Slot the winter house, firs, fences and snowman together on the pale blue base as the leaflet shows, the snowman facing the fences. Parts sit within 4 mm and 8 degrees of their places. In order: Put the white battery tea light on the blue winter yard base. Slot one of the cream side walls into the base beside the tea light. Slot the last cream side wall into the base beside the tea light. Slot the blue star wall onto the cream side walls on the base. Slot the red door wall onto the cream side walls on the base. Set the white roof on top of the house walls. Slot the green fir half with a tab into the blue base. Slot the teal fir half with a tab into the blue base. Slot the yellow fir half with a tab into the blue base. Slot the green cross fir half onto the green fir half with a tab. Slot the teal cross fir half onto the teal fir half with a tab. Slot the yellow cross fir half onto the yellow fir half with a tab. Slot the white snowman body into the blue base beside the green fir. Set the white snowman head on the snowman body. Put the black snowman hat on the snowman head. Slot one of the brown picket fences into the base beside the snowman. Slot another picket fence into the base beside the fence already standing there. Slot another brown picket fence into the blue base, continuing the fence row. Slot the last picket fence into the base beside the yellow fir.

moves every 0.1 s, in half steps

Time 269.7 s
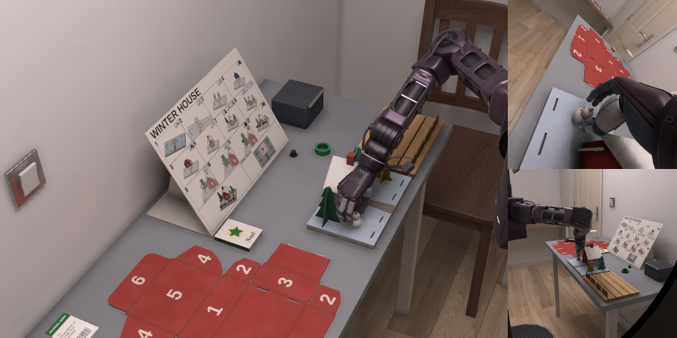C540 R544804563494600497425494434035t512515604i521562605m506563606r492534553l482534547e606733622

R500496498i499500500l500500501
R500490498r500500502l500500501
R500478498t500504499i499498499m499498499l501499502
R501462496t500506499i500497500m499497499r499500500l501499500
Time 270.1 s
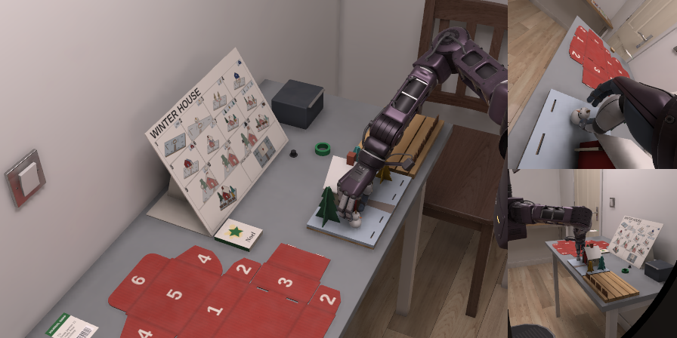C540 R544801563494600497425494434030t513518604i520561605m505561605r492534555l482534549e607732622

R502446498t500502500i501500500m500498499r500500501l500499501
R500430500500502500500t500503500i500499500m500498500r500500499l500499500e520468503
R496418510500506500500t500500501i500498500r500500501l500500501e526466504
R490412523500512498500t500503500r500499500e530470505
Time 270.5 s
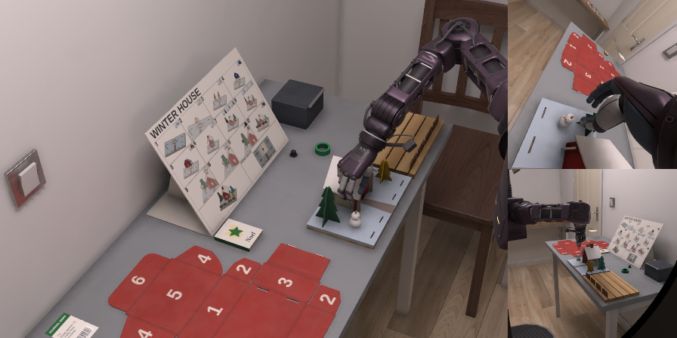C540 R544786564494600498423494436026t513521605i520559605m505559605r492534555l482533549e611727623

R481416543500520498500t500499500m500499500r500500501
R472430562500528498500t500499500
R464450581500532498500
R458466594500534498500
